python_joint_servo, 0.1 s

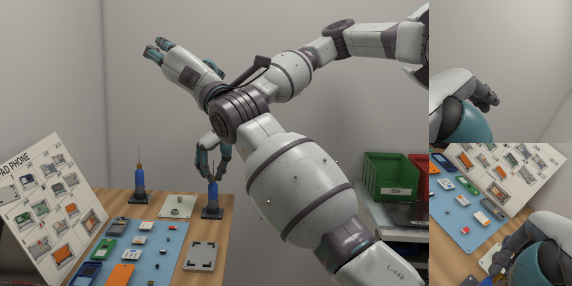R joints 104 67 -113 116 49 -39 49, 632 -282 128, -1 0 -100, 94 35 -1, 4, tips 20 45 153, 35 70 154, 9 69 155. L joints 35 40 -12 125 77 -22 50, 633 106 516, 16 -99 0, -89 -14 -43, 119, tips 21 14 152, 30 -130 154, 6 -130 154. Torso joints 531. Base. Camera 423 1155 630, 14 -95 -27, -99 -15 2
right.servo_j([1.809, 1.168, -1.979, 2.025, 0.858, -0.688, 0.856])
right.gripper.move(0.004)
right.move_thumb(0.020, 0.045, 0.153)
right.move_index(0.035, 0.070, 0.154)
right.move_middle(0.009, 0.069, 0.155)
left.servo_j([0.610, 0.696, -0.204, 2.184, 1.352, -0.392, 0.880])
left.gripper.move(0.119)
left.move_thumb(0.021, 0.014, 0.152)
left.move_index(0.030, -0.130, 0.154)
left.move_middle(0.006, -0.130, 0.154)
torso.move(0.531)
base.move(0.000, 0.000, 0.000)

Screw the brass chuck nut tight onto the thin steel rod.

right.servo_j([1.730, 1.143, -1.894, 2.082, 0.667, -0.924, 1.250])
right.gripper.move(0.000)
right.move_thumb(0.022, 0.054, 0.151)
right.move_index(0.033, 0.065, 0.153)
right.move_middle(0.009, 0.063, 0.152)
left.servo_j([0.609, 0.697, -0.203, 2.184, 1.355, -0.390, 0.878])
